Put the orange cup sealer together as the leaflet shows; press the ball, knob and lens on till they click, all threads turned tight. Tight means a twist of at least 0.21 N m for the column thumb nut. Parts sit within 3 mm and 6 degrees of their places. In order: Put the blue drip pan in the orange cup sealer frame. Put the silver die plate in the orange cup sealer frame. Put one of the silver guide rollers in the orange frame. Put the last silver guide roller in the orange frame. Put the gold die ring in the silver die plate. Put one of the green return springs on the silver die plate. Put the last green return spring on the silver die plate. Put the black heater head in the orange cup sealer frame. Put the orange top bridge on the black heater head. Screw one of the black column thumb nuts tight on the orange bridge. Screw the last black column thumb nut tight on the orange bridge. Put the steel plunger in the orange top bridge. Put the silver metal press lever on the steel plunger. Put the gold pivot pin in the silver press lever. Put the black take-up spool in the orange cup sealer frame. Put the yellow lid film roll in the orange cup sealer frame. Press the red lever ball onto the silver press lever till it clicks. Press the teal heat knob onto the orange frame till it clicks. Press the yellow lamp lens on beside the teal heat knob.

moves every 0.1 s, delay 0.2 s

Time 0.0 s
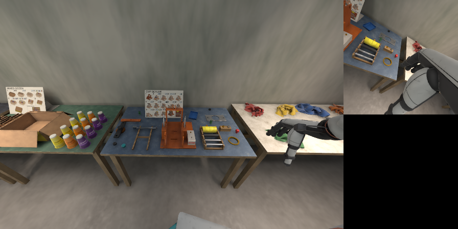C538 R624610332500600500526499597136t521485675i530648677m506649678r482650673l460647646e537537238 E515537

hold
Ri499500500m500498500
Ri497500500m500473498r500485502l500497502
Ri494500500m501437479r501441491l502469509
Ri493500499m502425446r502417458l509424494
Rm503449440r503434425l510416453
Rm502481460r501474440l505452435
R500500500m501496486r501495474l502489452
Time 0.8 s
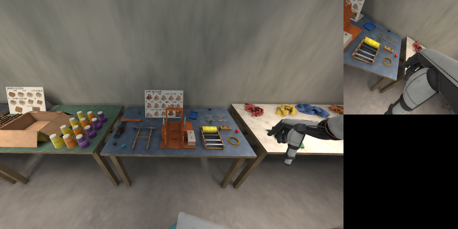C538 R624610332500600500526500596102t521484675i523645677m507571637r484570643l467583648e537537238 E515537

Rm500499491r501500497l500501485
Rr501500497l501500497
Rr501500497l501500497 B503499502
Rr500500497l501500497 B511498506
Rr500500497l500500498 B523496511
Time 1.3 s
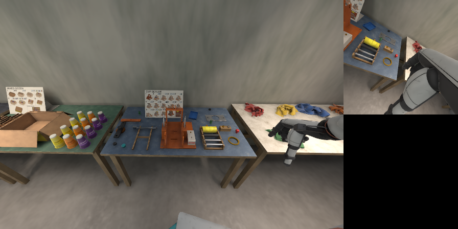C538 R624610332500600500526500597097t521484675i522643678m509562606r486557599l470555589e537537238 E515537

Rl500501499 B534494516
Rl500501499 B544492521
Rr500500499 B552490525
B559489528
B562489530
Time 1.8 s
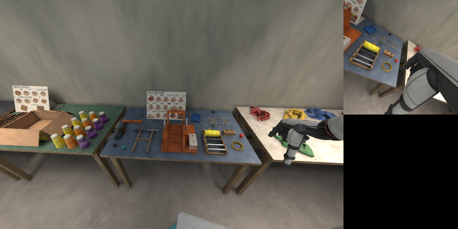C538 R624610332500600501526499596097t521484675i522643678m509562605r486557594l470556585e538537241 E515537

B563489531
B565489532
B563489531
B558490528
B551491525
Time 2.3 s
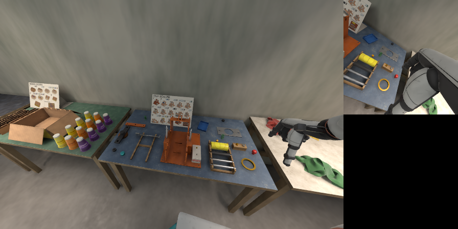C538 R624610332500600500526499597097t521484675i522643678m509562605r486557594l470556585e538537241 E515537

B544492521
B534493516
B523495512
B511498506
hold
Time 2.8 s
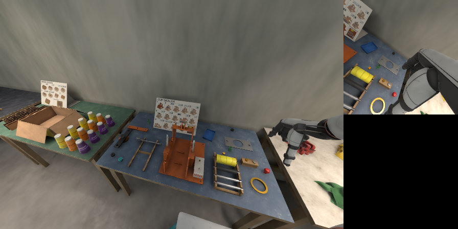C538 R624610332500600500526500597097t521484675i522643678m509562605r486557594l470556585e537537238 E515537

hold
hold
hold
hold
R500503499e500503500
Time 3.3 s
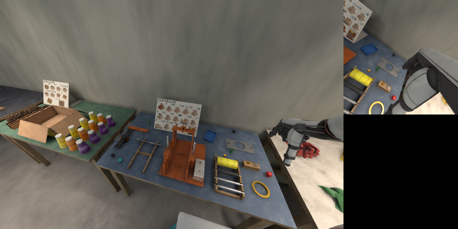C538 R624610332500600500526500597097t521484675i522643678m509562605r486557594l470556585e537537238 E515537

R500508499e500509500
R500513500e500515500
R500518500e500519500
R500522500e500520500
R500525500e500520500
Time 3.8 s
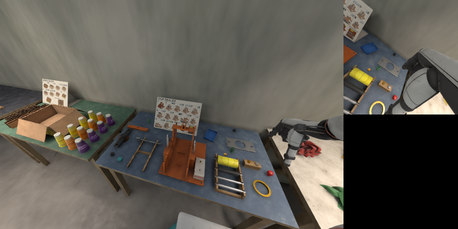C538 R624610332500600500526500597097t521484675i522643678m509562605r486557594l470556585e537536238 E515537

R500525500e500520500
R499520500e500520500
R499518500e500520500
R500520499e500521500
R500521499e500521500
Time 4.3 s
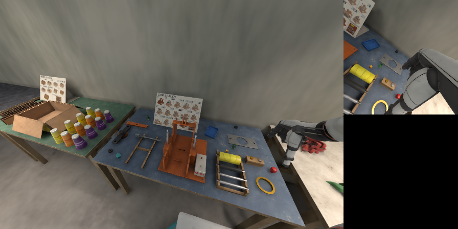C538 R624612332500600500526500597097t521484675i522643678m509562605r486557594l470556585e537536238 E515537

R500519500e500521500
R500519500e500521500
R500520500e500521500
R500521500e500521500
R500520500e500521500
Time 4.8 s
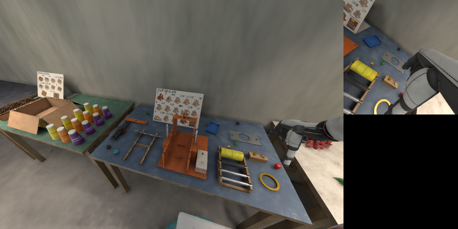C538 R624611332500600500526500597097t521484675i522643678m509562605r486557594l470556585e537536238 E515537

R500521499e500521500
R500521499e500521500
R500521500e500521500
R499519500e500521500
R499519500e500520500
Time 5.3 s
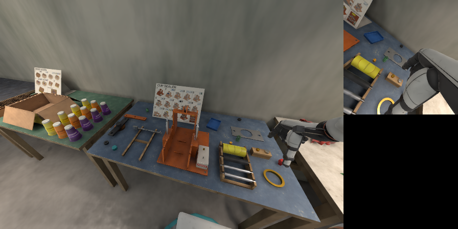C538 R624612332500600500526500597097t521484675i522643678m509562605r486557594l470556585e537536238 E515537

R500518500e500520500
R500514500e500521500
R500507499e499514500
hold
hold
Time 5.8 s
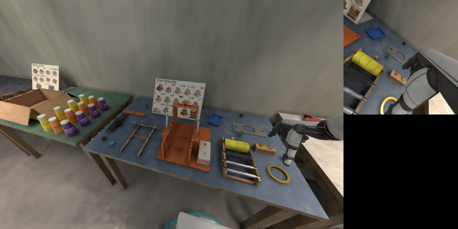C538 R624610332500600500526500597097t521484675i522643678m509562605r486557594l470556585e537537238 E515537

R500501500
hold
hold
R496502510500495499500t500504501i500498500
R491503521500490499500t500509501i500492500
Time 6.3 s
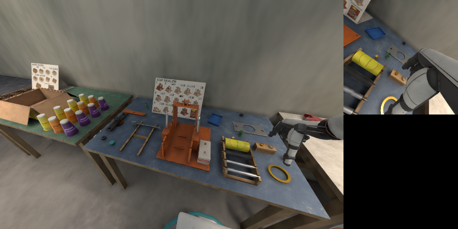C538 R624610332500600500526500597097t521484675i522643678m509562605r486557594l470556585e537537238 E515537

R486505534501486498500t500513501i500492499
R482505543502483498500t500508501i500497499
R481506547501482498500t500510501i500495501m500500498r500500498l500500499
R481505547502482498500t500502500i500498500m501500500r499500500l501500500
R481506547502482498500t500502499m500500501r500500501
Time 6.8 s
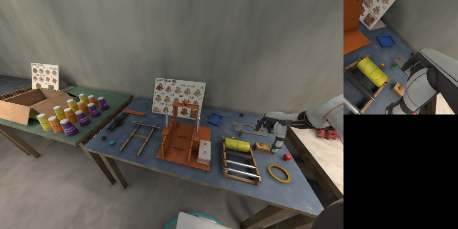C538 R618612348504600501503499600079t522497677i522634678m509562605r486557594l470556585e544537243 E515537

R482507546503482498500t500504500i500497500m500500501r500501500
R482508547503482498500t500519501i500483501m500500496r500501496l500500497
R483508547503482498500t499500500i500501500m499500500r499500500l499500500
R482509547502482499500t500494499m500500501r500500501l500500501
R483509546502482499500r500500502
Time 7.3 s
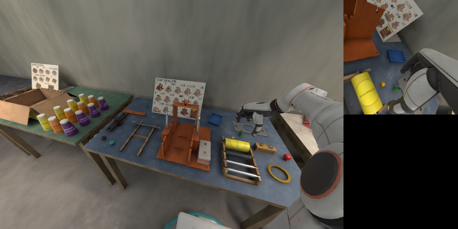C538 R607617377508600504465499594059t521511678i522621679m509562603r486557592l469556583e559539262 E515537

R483510548503482498500
R483511548503482498500t500499500
R482512548503482498500
R483513547503482498500
R483513546502483499500
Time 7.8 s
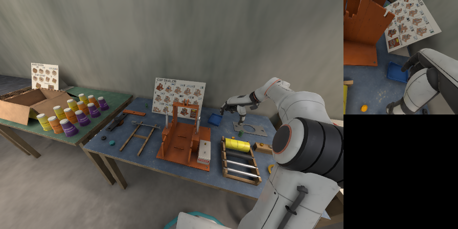C538 R597623404510599509435500576074t521501677i522631678m509562605r486557594l470556585e568550285 E515537

R484514545502483499500
R488517537502486499500
R494519524502490499500
R498518512502494499500
R501517505502498500500
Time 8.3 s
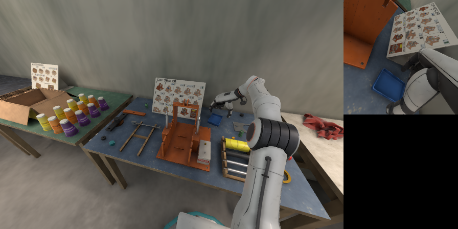C538 R590632424510599513416501555073t521502677i522631678m509562605r486557594l470556585e574569307 E515537

R502509501
hold
R500499499
hold
R500500499
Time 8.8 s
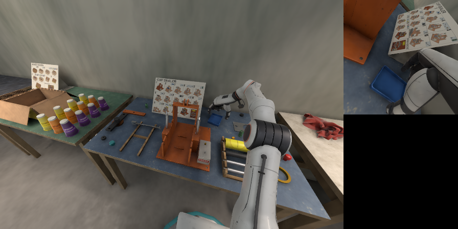C538 R590637426509599514415500553073t521502677i522631678m509562605r486557594l470556585e575571309 E515537

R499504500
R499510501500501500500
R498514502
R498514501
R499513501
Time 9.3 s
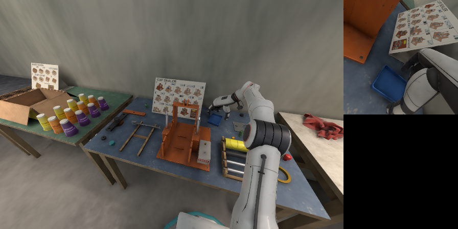C538 R590640427509599514416500554073t521502677i522631678m509562605r486557594l470556585e575571309 E515537

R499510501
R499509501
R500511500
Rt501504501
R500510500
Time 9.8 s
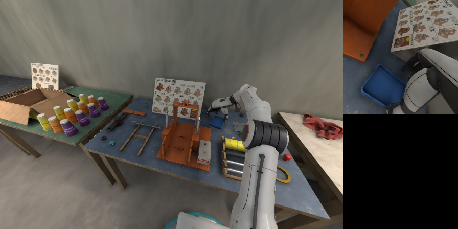C538 R590644428511598514416502555077t521499676i522631678m509562605r486557594l470556585e574572310 E515537

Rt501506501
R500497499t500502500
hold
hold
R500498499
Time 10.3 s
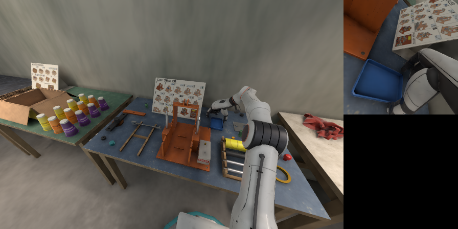C538 R589647428510599514416501554072t521503677i522631678m509562605r486557594l470556585e575573310 E515537

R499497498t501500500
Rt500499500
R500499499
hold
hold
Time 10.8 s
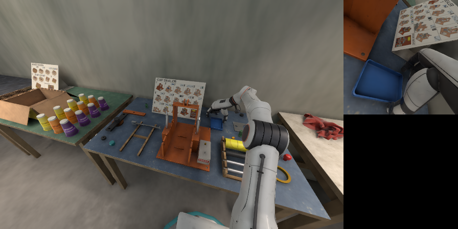C538 R589646428509599514416500554073t521502677i522631678m509562605r486557594l470556585e574572310 E515537

R499494498
R499488498
R498483497
R498482496
R498483497
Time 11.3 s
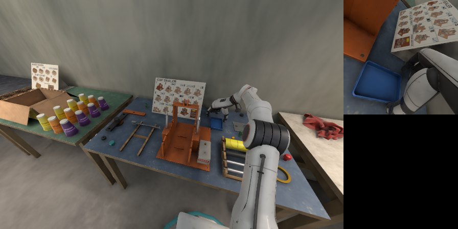C538 R589642427509599514416500554073t521502677i522631678m509562605r486557594l470556585e574571309 E515537

R499487498
R499492498
hold
R500499499
hold
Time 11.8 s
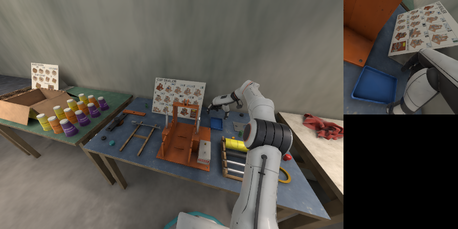C538 R588637426510598514416500554073t521502677i522631678m509562605r486557594l470556585e574570308 E515537

hold
hold
R500499494500496500500
R501499487501491500500
R502498478501487500500
R502497474500485500500
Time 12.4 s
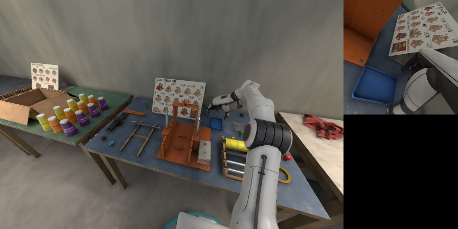C538 R588637425509599515415500552073t521502677i522631678m509562605r486557594l470556585e574570308 E515537

R501498477499486501500
R501498483499489501500
R501500491
R500499496
hold
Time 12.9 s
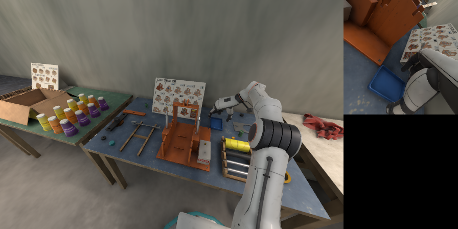C538 R589636415505598518405500530073t521502677i522631678m509562605r486557594l470556585e575567304 E515537

R500499499499500500500
hold
hold
R498505500
R497511500500499500500
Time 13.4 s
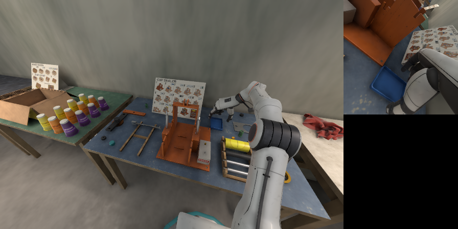C538 R589636414505598517404500529073t521502677i522631678m509562605r486557594l470556585e575567305 E515537

R497515500
R497515500
R497513501500500500500
R498511501
R499509500
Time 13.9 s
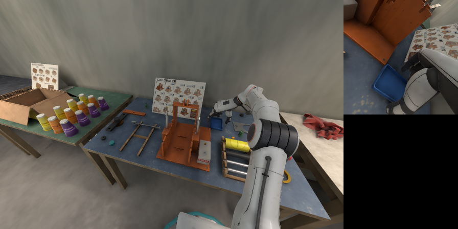C538 R588643415505598517404500528073t521502677i522631678m509562605r486557594l470556585e575568306 E515537

R500506500
R500502500
hold
hold
Rt500502500i500499500
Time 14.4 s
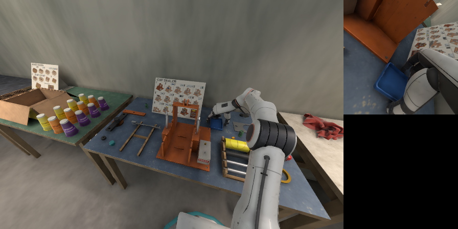C538 R587647415505599517404500528073t521502677i522631678m509562605r486557594l470556585e575569307 E515537

Rt500505500i500497500
Ri500496500
Rt500505500
Rt500504500i500496500
Rt500504500
Rt500504500i500496500
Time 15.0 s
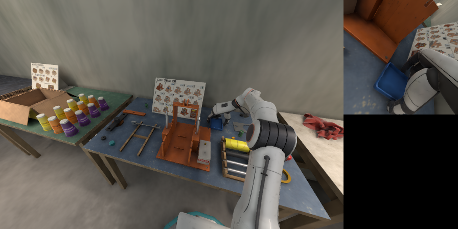C538 R587647415505598517404500528066t522507677i522627678m509562605r486557594l470556585e575569307 E515537

Rt500504500i500496500
Rt500504500
Rt500504500i500496500
Rt500499500i500501500
Rt500503500i500496500m500500499r500500499l500500499
Rt500509500i500492500m500500496r500500496l501500496
Rt500513500i500488500m500500495
Rm500500495r500500496l501501496
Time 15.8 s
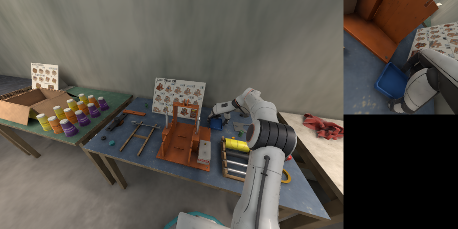C538 R587647415505598517404500528057t522513677i522622678m509562605r486557593l470556584e575569307 E515537

R500496499t501513499i501487499m500500496r500500496l501501496
R500493499m500500496r500501496
R500486499m500500496r500501496l500501497
R500481499m500500496r500501496l500501497
R500479497500503500500m500500496r500501496l500501497
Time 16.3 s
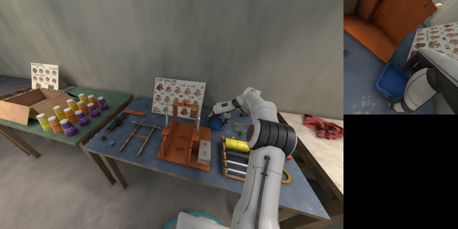C538 R587646415505598517404500528055t521515677i522620678m509562597r486557586l470557578e575569306 E515537

R500479495500505500500m500500496r500501496l500501497
R500476493500506500500
R499474491500507500500t500513499m500502497r499502498l500501498
R498468490500509500500
R497463488500510500500
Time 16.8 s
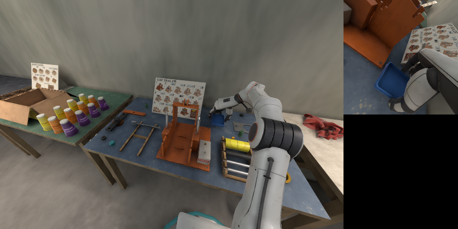C538 R587635414506598516406500534055t522515677i522620678m509562591r486559581l469559573e574564303 E515537

R493456486500512500500
R490452485500514500500
R485449484499515500500
R482451484499515499500
R477452484500515499500
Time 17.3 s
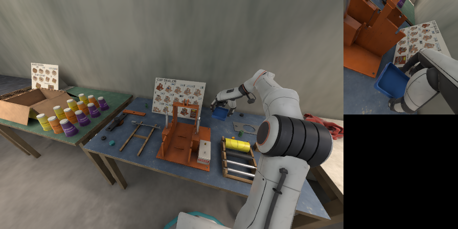C538 R585614407509598515415500553056t521515677i522620678m509564589r486560580l469559572e567552290 E515537

R474453482500516500500
R470457481500516500500
R467461480500516500500
R464464478500516499500
R462467476500517499500
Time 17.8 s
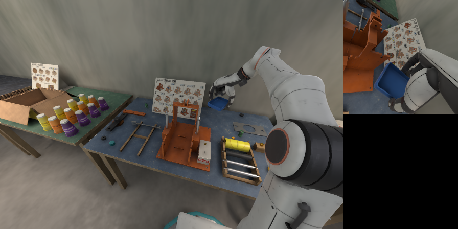C538 R572589398513599511435500576056t521515677i522620678m509564589r486560580l469559572e556542272 E515537

R460471473500517500500
R460476472500516500500
R458480470500516500500
R457485469500516500500
R458490468500516500500
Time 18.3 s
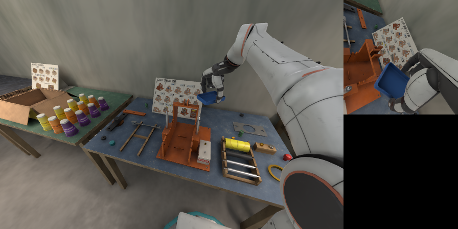C538 R551573385516598506463500593056t521515677i522620678m509564589r486560580l469559572e547537253 E515537

R459495467500516500500
R459501467500515500500
R459508467499515500500
R464516471498514500500
R471522477498513501500
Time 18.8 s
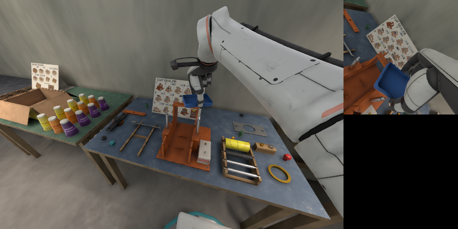C538 R526569365518598502496499600056t521515677i522620678m509564589r486560580l469559572e549537236 E515537

R477527483498511501500
R484529490499509500500
R491529498499508500500
R496529502498507501500
R500529507498506501500
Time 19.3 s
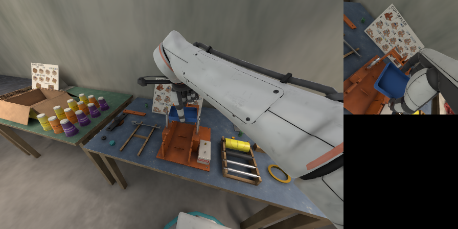C538 R513581356518598499516498599056t521515677i522620678m509564589r486560580l469559572e552537235 E515537

R502529510499505500500
R503528512500503500500
R504526512501502500500
R505525511
R505524511
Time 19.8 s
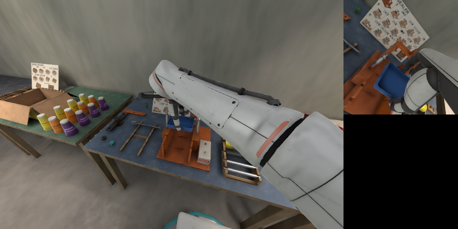C538 R513598361517598495527500596056t521515677i522620678m509564589r486560580l469559572e549537241 E515537

R504520510
R503514508
R502507503
hold
hold
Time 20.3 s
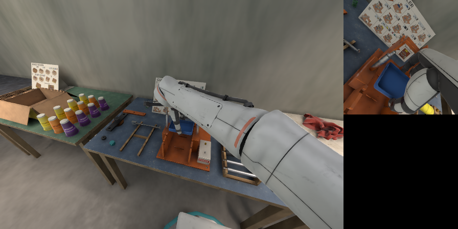C538 R514609366517598495527500596056t521515677i522620678m509564589r486560580l469559572e547537244 E515537

hold
R501499500
hold
hold
R502500500
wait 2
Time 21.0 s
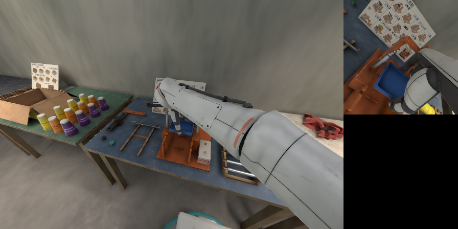C538 R514610366517598495527500596056t521515677i522620678m509564589r486560580l469559572e547537244 E515537

hold
R501509503500500502500
R502520506500500503500
R502531506
R501537503501500501500
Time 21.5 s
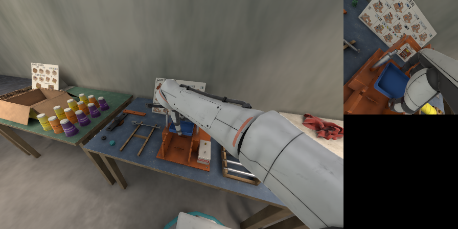C538 R515613367515599495527500596056t521515677i522620678m509564589r486560580l469559572e547537245 E515537

R501542501
R501543499
R500537499
R500527499
R500518499t501513499r500501499
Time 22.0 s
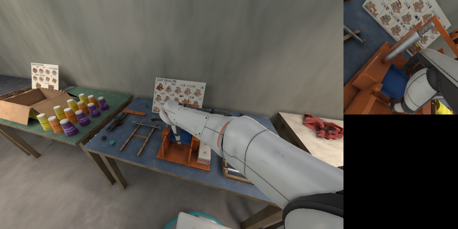C538 R515634369514599495527501596056t521515677i522620678m509564589r486560580l469559572e544537249 E515537

R501512499
R501509499
R501509499
hold
hold
